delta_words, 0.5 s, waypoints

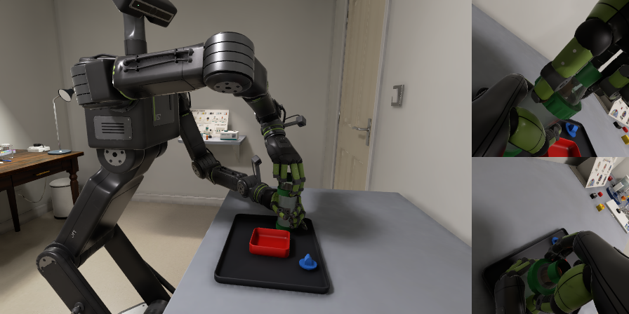R 140 223 671, 0 100 -1, 33 -1 -94, 52, tips 15 12 125, 24 80 126, 6 79 126, -10 41 66, -21 39 60. L 143 284 625, -3 15 -99, -100 0 3, 0, tips 14 -31 121, 20 -47 122, 4 -46 121, -12 -48 122, -28 -85 110. Base. Camera 345, 0 20 98, 100 0 0

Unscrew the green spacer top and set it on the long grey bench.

R away 1 ccw 22 close 18t502536491i498483497m500482495r500500497l501500497 L right 0 tipaway 0 close 1t501493499i500511495m500500500r500500500l500498500 B500500500
